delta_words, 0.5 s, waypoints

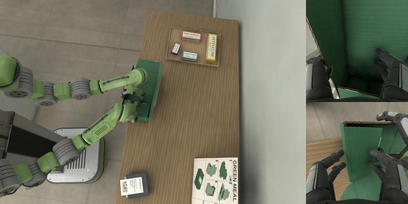R -93 1204 375, 19 93 31, 16 -34 93, 61, tips 19 -39 147, 18 38 146, -18 39 147, -18 -39 147. L -111 1260 484, -20 98 -9, 96 18 -21, 91, tips 18 53 147, 18 -54 147, -18 -54 146, -18 54 147. Base. Camera 2089, 1 94 34, 100 -1 0

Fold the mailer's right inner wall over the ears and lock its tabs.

R right 3 down 26 near 4 tipnear 1 tipleft 3 close 9t500504500i500497501m500492500r500508500 L left 4 down 17 near 1 tipnear 1 tipleft 4 open 15t501516499i500500500m500501500r500500500 B500500500
